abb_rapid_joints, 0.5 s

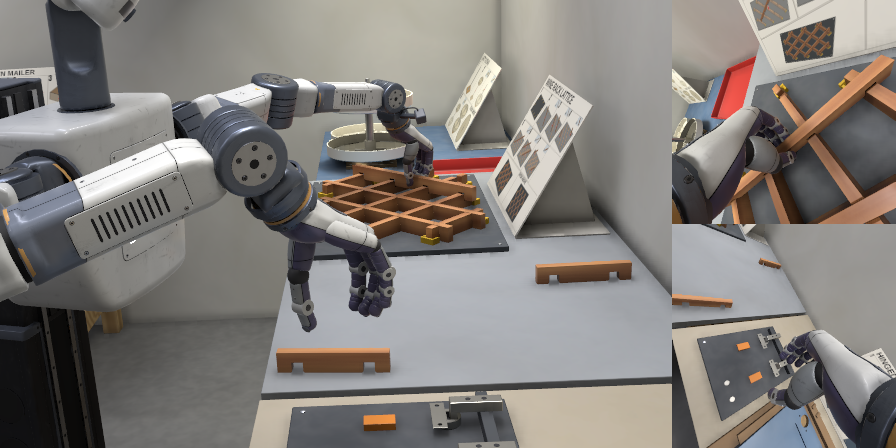R joints 100 70 -81 108 -71 70 164, 501 -261 224, 0 0 -100, 57 82 0, 50, tips 15 14 125, 21 79 126, 4 79 125, -12 80 122, -27 82 109. L joints 113 88 -129 33 100 -53 -1, 298 905 52, -14 -7 -99, -55 -82 14, 10, tips 17 -35 125, 22 -61 124, 4 -59 122, -13 -68 122, -28 -71 110. Torso joints 651. Base. Camera 806 -1104 598, -32 90 -30, 95 31 -6
T_ROB_R: MoveAbsJ [99.9,69.5,-81.5,107.6,-70.9,70.1,163.9], vmax, fine, tool0;
T_ROB_R: g_MoveTo 50.0;
T_ROB_R: Set_thumb [15.2,14.1,124.8];
T_ROB_R: Set_index [21.2,79.1,125.7];
T_ROB_R: Set_middle [4.0,79.2,125.4];
T_ROB_R: Set_ring [-12.5,80.3,121.9];
T_ROB_R: Set_little [-27.4,82.0,109.5];
T_ROB_L: MoveAbsJ [113.3,88.3,-129.2,32.6,99.9,-52.8,-0.8], vmax, fine, tool0;
T_ROB_L: g_MoveTo 10.2;
T_ROB_L: Set_thumb [17.3,-34.7,125.3];
T_ROB_L: Set_index [22.4,-60.8,124.2];
T_ROB_L: Set_middle [3.6,-58.9,122.4];
T_ROB_L: Set_ring [-12.6,-68.4,121.7];
T_ROB_L: Set_little [-27.6,-70.6,109.6];
Set_torso [651.4];
Set_base [0.0,0.0,0.0];

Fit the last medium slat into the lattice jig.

T_ROB_R: g_MoveTo 50.4;
T_ROB_R: Set_thumb [15.1,14.3,124.8];
T_ROB_R: Set_index [21.3,79.4,125.7];
T_ROB_R: Set_middle [4.2,79.6,125.5];
T_ROB_R: Set_ring [-12.5,81.0,121.9];
T_ROB_R: Set_little [-27.3,82.0,109.5];
T_ROB_L: MoveAbsJ [109.7,87.5,-130.7,31.9,104.8,-50.5,-1.5], vmax, fine, tool0;
T_ROB_L: g_MoveTo 0.0;
T_ROB_L: Set_thumb [18.9,-57.7,116.9];
T_ROB_L: Set_index [21.2,-49.8,120.3];
T_ROB_L: Set_middle [4.4,-48.9,118.0];
T_ROB_L: Set_ring [-12.6,-68.7,121.7];
T_ROB_L: Set_little [-27.5,-70.9,109.6];
